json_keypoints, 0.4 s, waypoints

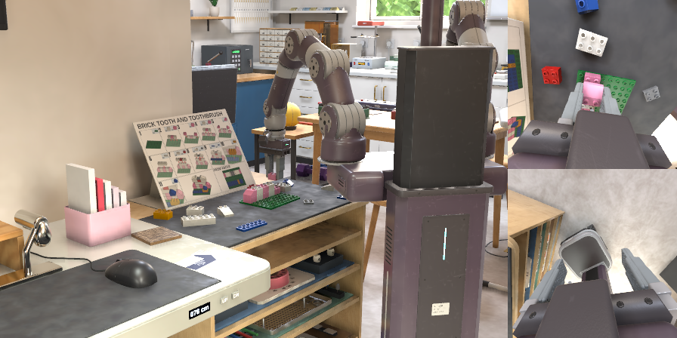R 313 -232 856, -1 0 -100, -33 -95 0, 94. L 451 297 799, 1 0 -100, -73 -68 -1, 31. Base. Camera -1666 717 1319, 96 -16 -23, -16 -99 0
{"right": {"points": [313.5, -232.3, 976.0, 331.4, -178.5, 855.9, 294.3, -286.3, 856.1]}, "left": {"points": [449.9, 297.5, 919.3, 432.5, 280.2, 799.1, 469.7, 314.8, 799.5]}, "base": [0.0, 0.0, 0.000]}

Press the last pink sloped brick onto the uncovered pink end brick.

{"right": {"points": [312.5, -231.6, 976.4, 330.0, -177.7, 856.2, 294.4, -286.0, 856.5]}, "left": {"points": [449.9, 299.2, 904.9, 436.4, 285.8, 784.7, 465.6, 312.8, 785.0]}}
